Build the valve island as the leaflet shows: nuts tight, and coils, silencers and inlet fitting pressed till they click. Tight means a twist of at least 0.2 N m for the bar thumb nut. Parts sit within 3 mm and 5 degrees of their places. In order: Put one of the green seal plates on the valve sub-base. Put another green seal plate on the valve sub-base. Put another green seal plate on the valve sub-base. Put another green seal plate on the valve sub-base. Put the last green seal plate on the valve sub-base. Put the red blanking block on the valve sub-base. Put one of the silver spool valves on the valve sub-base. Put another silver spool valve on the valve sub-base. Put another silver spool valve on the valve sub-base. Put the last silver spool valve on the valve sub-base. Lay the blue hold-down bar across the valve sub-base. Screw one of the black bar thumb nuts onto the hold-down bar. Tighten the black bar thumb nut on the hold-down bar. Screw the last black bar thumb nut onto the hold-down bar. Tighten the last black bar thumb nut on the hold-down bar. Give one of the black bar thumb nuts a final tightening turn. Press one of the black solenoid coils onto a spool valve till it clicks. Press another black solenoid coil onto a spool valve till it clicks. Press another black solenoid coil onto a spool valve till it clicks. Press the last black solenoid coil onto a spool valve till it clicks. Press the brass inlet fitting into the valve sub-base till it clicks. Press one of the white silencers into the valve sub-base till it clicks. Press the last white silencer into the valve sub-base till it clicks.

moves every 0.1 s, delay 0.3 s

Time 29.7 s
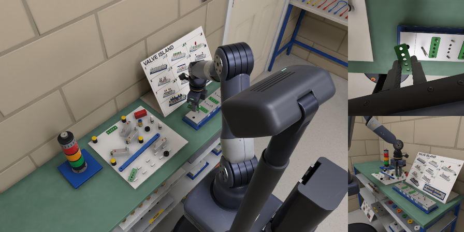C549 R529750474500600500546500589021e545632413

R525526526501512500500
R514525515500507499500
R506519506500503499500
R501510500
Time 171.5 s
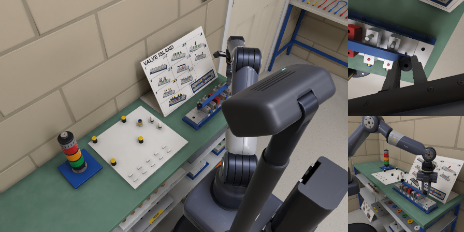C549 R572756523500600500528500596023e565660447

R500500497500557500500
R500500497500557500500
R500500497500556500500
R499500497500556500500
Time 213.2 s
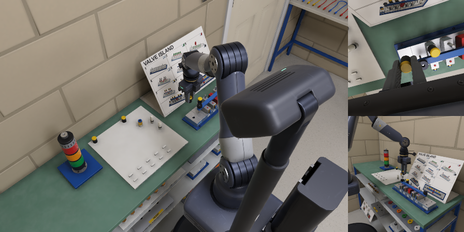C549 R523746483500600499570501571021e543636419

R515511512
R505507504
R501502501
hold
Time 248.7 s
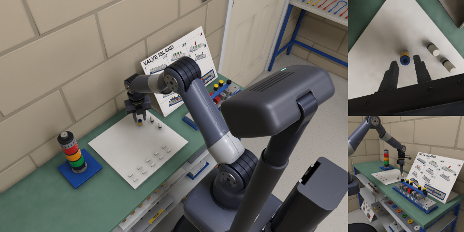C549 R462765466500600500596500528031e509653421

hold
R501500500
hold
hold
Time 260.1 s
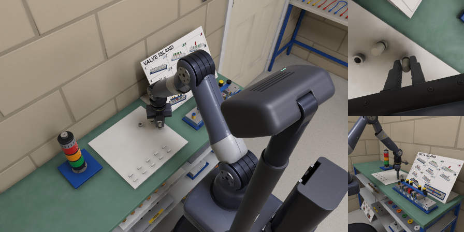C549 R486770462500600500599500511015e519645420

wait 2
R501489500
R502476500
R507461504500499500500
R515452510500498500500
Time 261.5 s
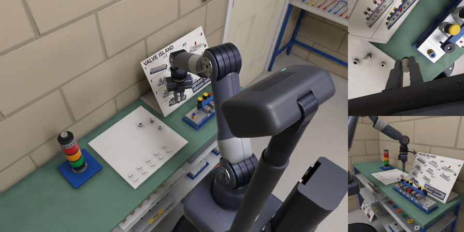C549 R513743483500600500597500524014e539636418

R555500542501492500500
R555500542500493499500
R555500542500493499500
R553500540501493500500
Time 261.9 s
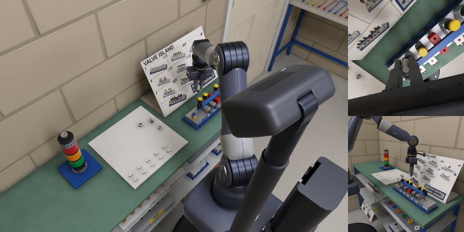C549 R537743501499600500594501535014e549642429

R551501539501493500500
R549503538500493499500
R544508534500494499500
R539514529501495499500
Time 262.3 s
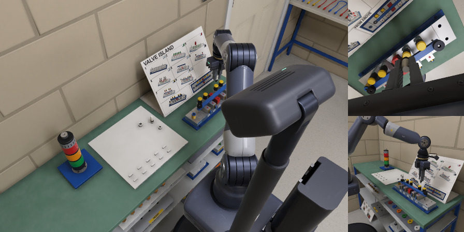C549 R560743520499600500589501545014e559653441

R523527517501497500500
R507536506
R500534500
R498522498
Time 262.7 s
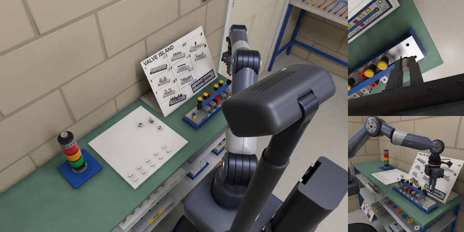C549 R575748532500600500586500551014e566665450

R499510498
hold
hold
hold
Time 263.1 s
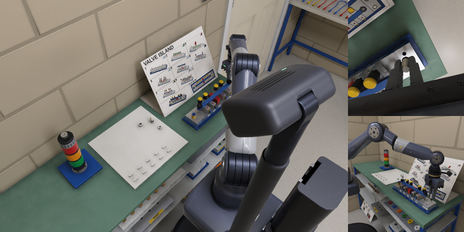C549 R576760532500600500586500551014e567671453

hold
hold
R499499499
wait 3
R499500500
R498501501
R497502501
R498502501
R499503500
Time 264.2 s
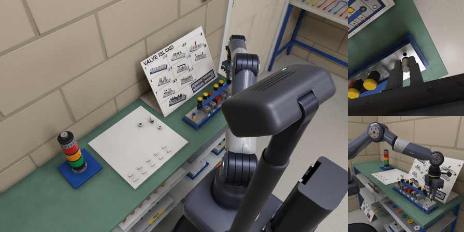C549 R575761532500600500586500551014e567672453

R500504499
R500504499
R500504499
R500504499
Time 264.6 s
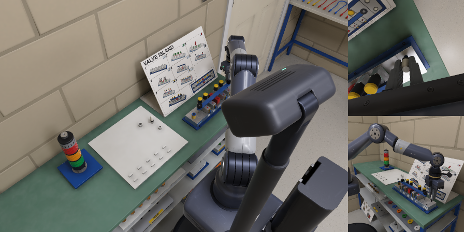C549 R575762533500600500586500551014e567673454

R500504498
R500504498
R500504499
R500504499
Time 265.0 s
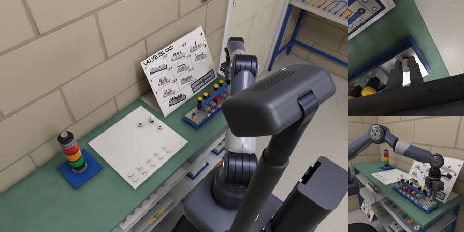C549 R575764533500600500586500551014e567674455

R500504499
R500505499
R500507499
R500509498
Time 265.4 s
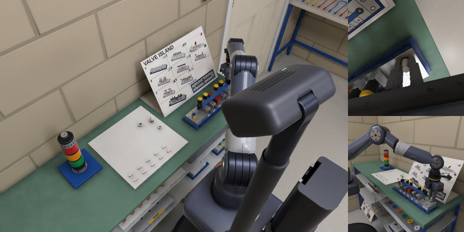C549 R575766533500600500586500551014e567675455

R500510498
R500511498
R500513498
R500500499
hold
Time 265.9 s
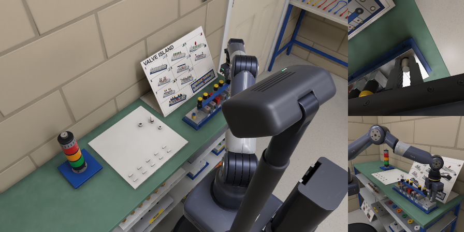C549 R575766533500600501586500551014e567675455

hold
hold
hold
hold
R500499498
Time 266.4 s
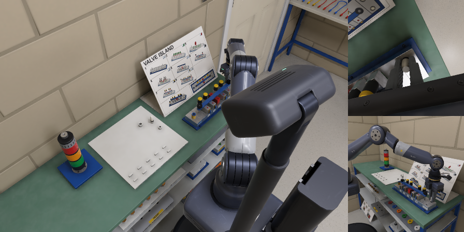C549 R575766533500600500586500551014e567675455

R500498498
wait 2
R500493498
R500488498
R500484498
R500480499
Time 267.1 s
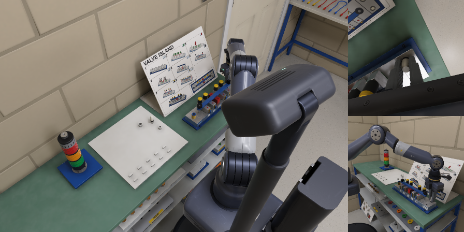C549 R575766533500600500586500551014e567675455

R500492499
hold
hold
hold
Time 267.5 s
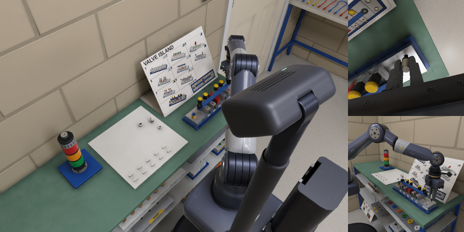C549 R575761533500600500586500551014e567673454

R500501499
R500503499
R500504499
R500503499
R500503499
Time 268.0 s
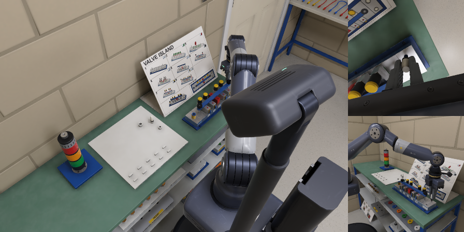C549 R575762533500600500586500551014e567673454

R500504499
R500504499
R500505498
R500504498
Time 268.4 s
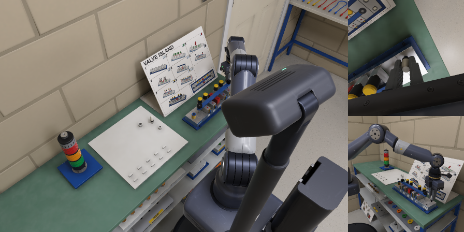C549 R575763533500600500586500551014e567673454

R500504498
R500504498
R500504498
R500505499
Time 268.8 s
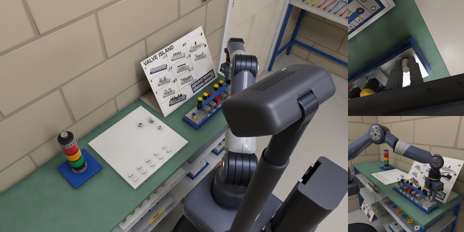C549 R575765533500600500586500551014e567674455

R500506499
R500508499
R500509498
R500510498
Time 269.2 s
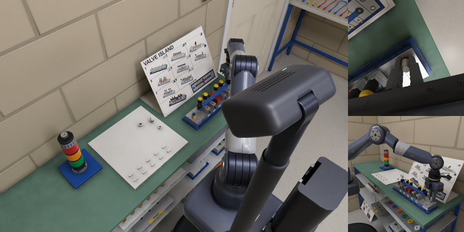C549 R575766533500600500586500551014e567675455

R500512498
R500500500500500500500
R500500499
hold
hold
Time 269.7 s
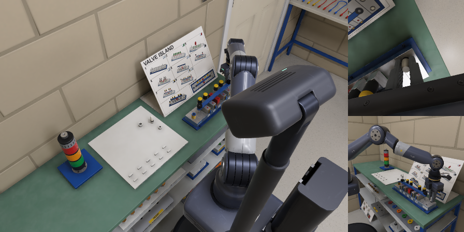C549 R575766533500600500586500551014e567675455

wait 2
R500499498
R500498498
R500497498
hold
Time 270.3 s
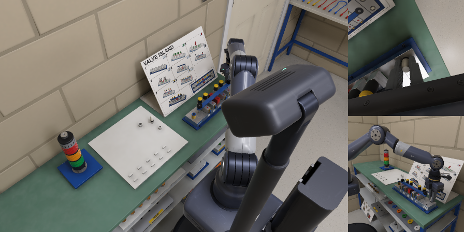C549 R575766533499600500586500551014e567675455

hold
R500499499
hold
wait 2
R500499499500500500510
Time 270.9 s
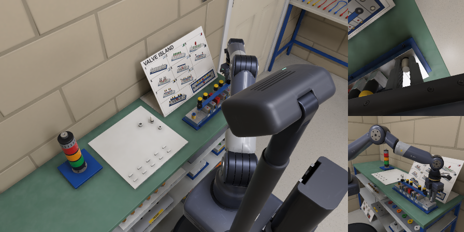C549 R575766533499600500586500551014e567675455

R500499499500500500506
hold
hold
hold
hold
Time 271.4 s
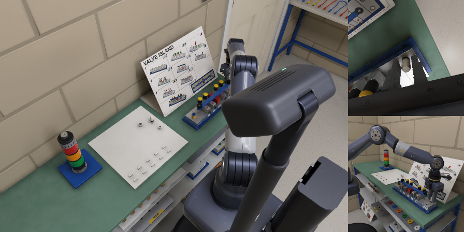C549 R575766533499600500586501551020e567675455

R500489498
R500476498
R500461498
R497455497500500499505
R480464485
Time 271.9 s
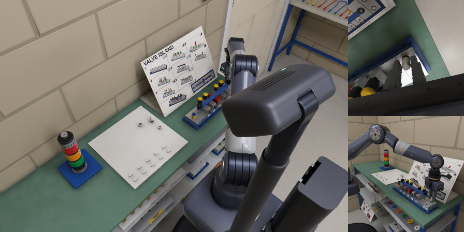C549 R575763533499600500586500551020e567674455

R462482473
R452492466500499500500
R450497464
R448499462500499501500
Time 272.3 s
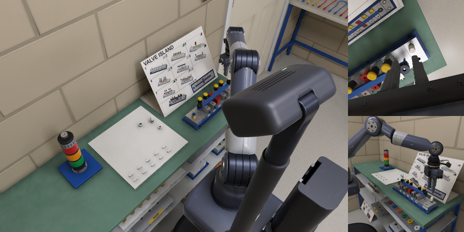C549 R569748529500600500586500551025e564664450

R448500463
R446500462500499500500
R446500462500498500500
R447500463
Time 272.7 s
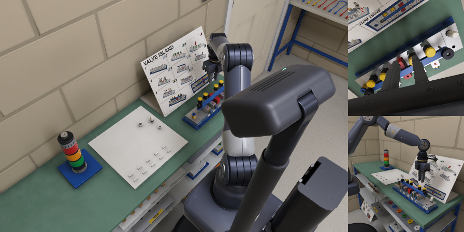C549 R544747511500600501585500553025e552648436

R447500464
R445500464499499501500
R445501465
R444501466500499500500
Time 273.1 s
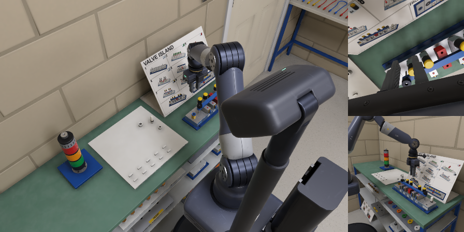C549 R524747497500600501584499554025e544643429

R444501468500499500500
R444504471500499501500
R446510475
R456519481499499501500
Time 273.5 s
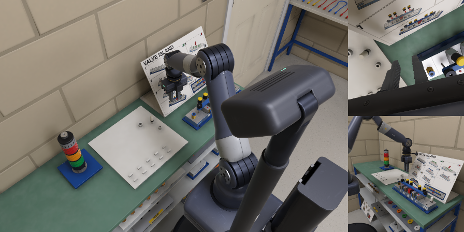C549 R497748481501600501583499555025e531640420

R468527486
R483526492
R494519497
R500509499
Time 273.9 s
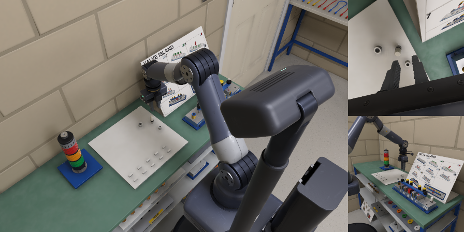C549 R477756472500600500583500556025e520645420

hold
R501499500
hold
hold
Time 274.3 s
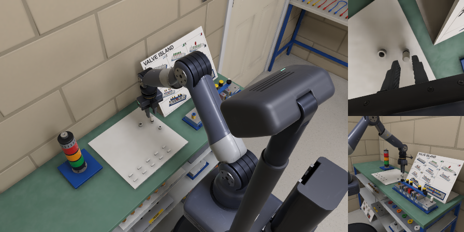C549 R476761471500600500583500556025e517648422

hold
hold
R502499500
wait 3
R500510499
R500520499
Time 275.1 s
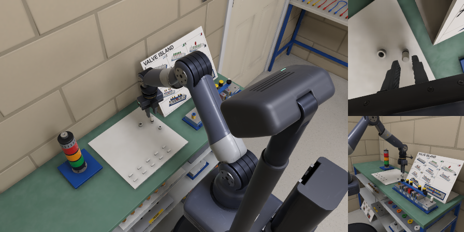C549 R476761471500600500583500556025e518648422

R501522499
R501516499
R501508500
R500502500
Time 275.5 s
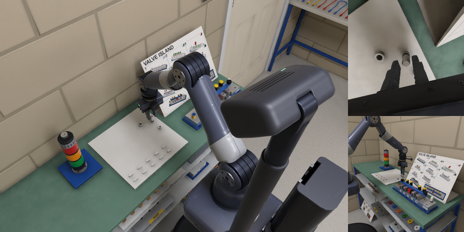C549 R476766471500600499583500556025e516650423

hold
hold
R501499499501499500475
hold
R501499500500500500500
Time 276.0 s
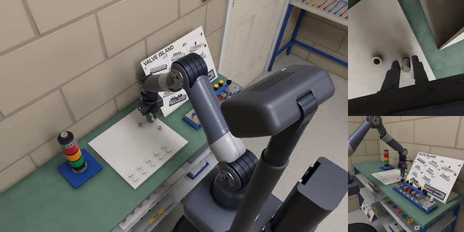C549 R476770471500600500583500556025e515652425

hold
hold
hold
R501490500
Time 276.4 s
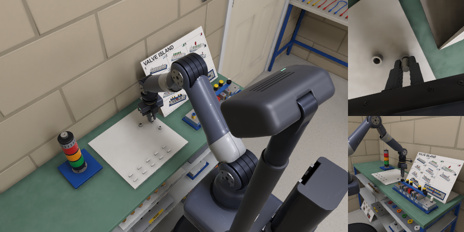C549 R476770471500600500583500557014e515652425

R502478500
R507463502
R515454506500498500500
R527456513500496500500
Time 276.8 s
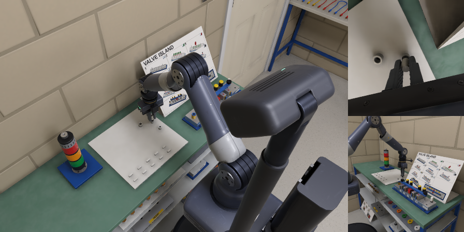C549 R476767471500600500583500556014e515651424

R539464519500496500500
R549475523499495499500
R555483526500493499500
R557491528500493500500
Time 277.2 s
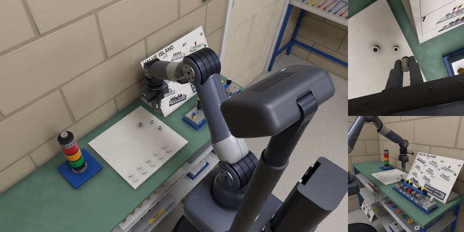C549 R484749475500600500580500560014e523643419

R558496528500493500500
R560499529500493499500
R558500528500493499500
R559500529500493499500
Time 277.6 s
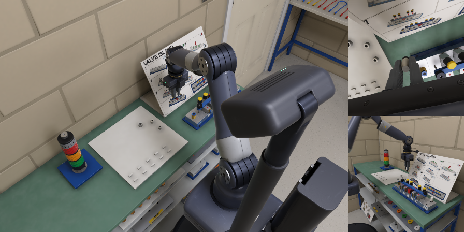C549 R508743487499600500574501567014e535639421

R558499529500493499500
R559499529501493500500
R559500528501493500500
R559500528500493499500
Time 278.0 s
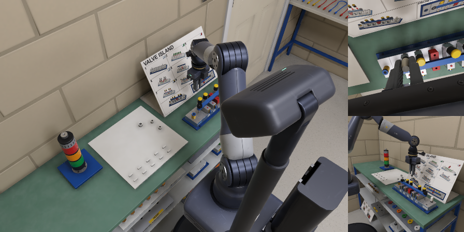C549 R533743500500600499566501575014e546641427

R557501528500493499500
R553502526500493500500
R553504525501494500500
R546509523501495499500
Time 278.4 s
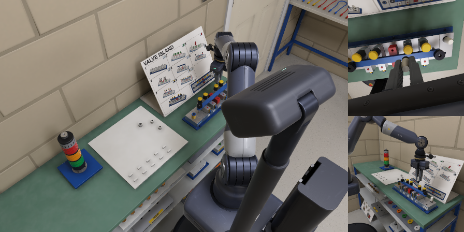C549 R558743513500600499558501582014e557647435

R537516518500495499500
R522528510
R507535503
R499529500
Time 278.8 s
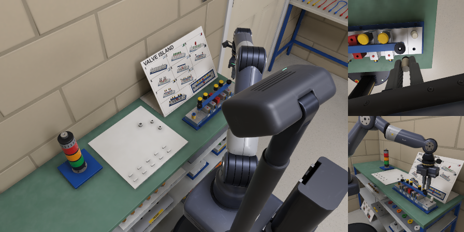C549 R581747524500600499549501587014e569660446

R499520499
R499510499
hold
R500499499
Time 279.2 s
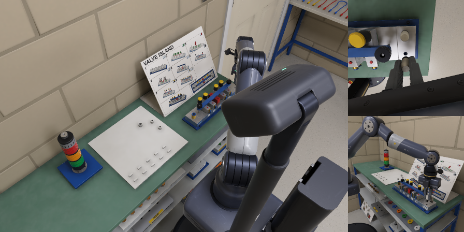C549 R583759525500600500549500587014e570665449

hold
hold
hold
R499499499
hold
R499499499
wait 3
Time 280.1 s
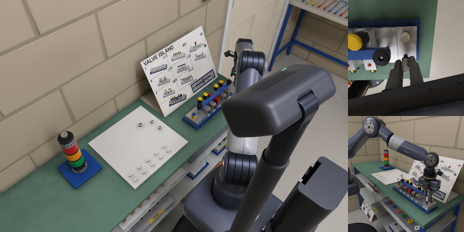C549 R583761525500600500549500587014e570666450

R501501498
R501502498
R500503499
R500504499
R500504499
R500504499
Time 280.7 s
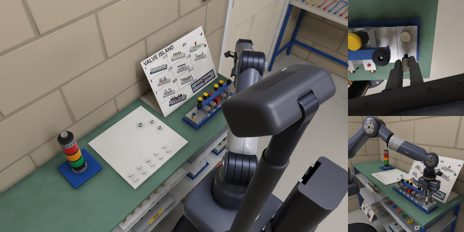C549 R583762525500600500549500587014e571666450

R500504499
R500506498
R501506498500500500500
R501504498
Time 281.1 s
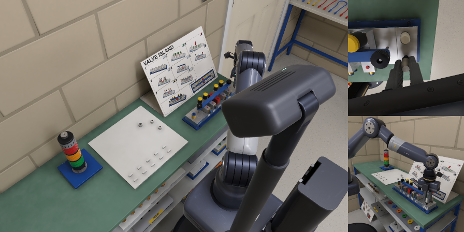C549 R583763525500600500549500587014e571667450

R500504498
R500504498
R500504498
R501506498
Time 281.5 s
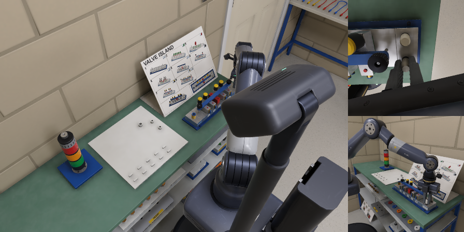C549 R583766525500600500549500587014e571668451

R501507498
R501509498
R500510498
R501511498
R501513498
R500500499
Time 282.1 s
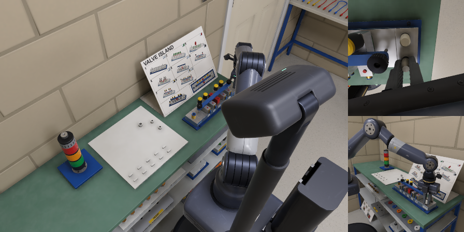C549 R583766525499600501549500587014e571668451

hold
hold
hold
hold
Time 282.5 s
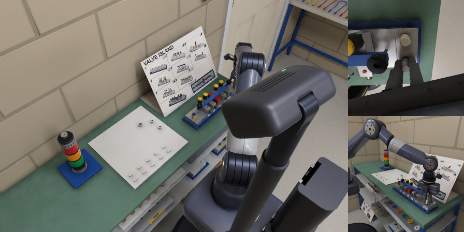C549 R583766525499600500549500587014e571668451

hold
R501499498
R501498498
hold
hold
R501496498
hold
hold
R500499499500500500500
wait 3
R500499499500500500510
